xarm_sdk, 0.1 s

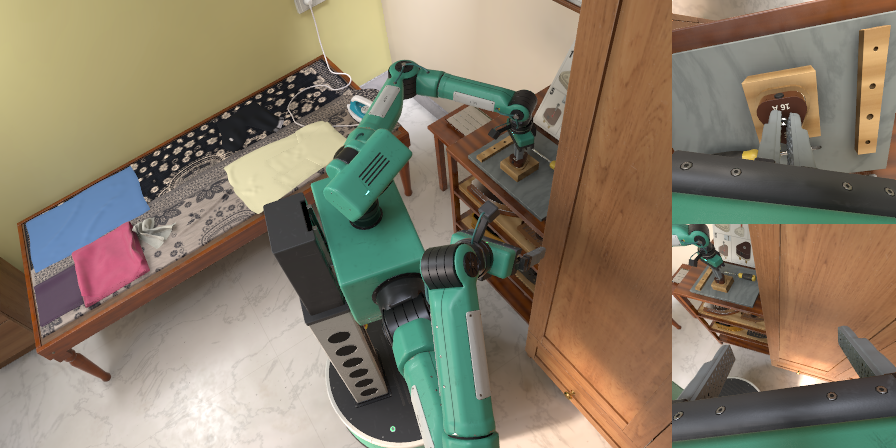R 285 -245 549, 68 39 -62, 61 -78 17, 110. L 599 321 92, 1 0 -100, 8 100 0, 7. Base. Camera 25 -734 1391, -4 62 -78, 95 -23 -23
right.set_servo_cartesian([284.7, -245.3, 548.6, 164.8, -50.0, 49.7])
right.set_gripper_position(850)
left.set_servo_cartesian([599.5, 321.0, 92.1, 179.9, 0.5, 175.6])
left.set_gripper_position(58)
base.move(0.0, 0.0, 0.0)

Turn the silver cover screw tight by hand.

right.set_servo_cartesian([284.3, -245.5, 548.8, 164.8, -50.0, 49.7])
left.set_servo_cartesian([599.4, 320.7, 92.3, 179.9, 0.4, 159.1])
left.set_gripper_position(174)
